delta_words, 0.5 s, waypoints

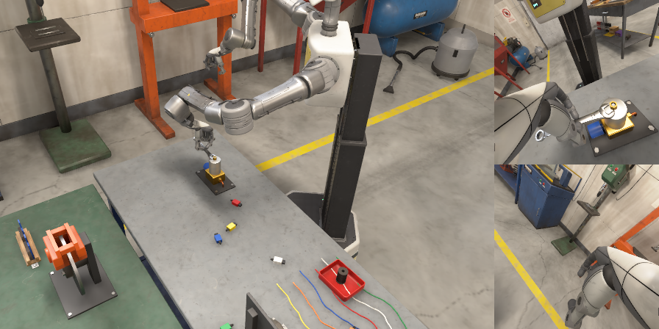R -130 1080 2040, 0 100 0, -79 0 61, 32, tips 14 18 123, 17 84 124, 7 47 80, -10 43 71. L -146 1180 1546, 6 97 -22, -78 -10 -62, 0, tips 18 -40 123, 19 -63 123, 7 -49 68, -11 -46 60. Base. Camera 1299, 2 63 77, 100 -3 0

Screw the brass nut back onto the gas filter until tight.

R near 1 tipaway 0 open 1t500500500i499500500m500500500r500500500 L left 17 near 11 ccw 12t500491497i501507497m500500500r500500501 B500500500
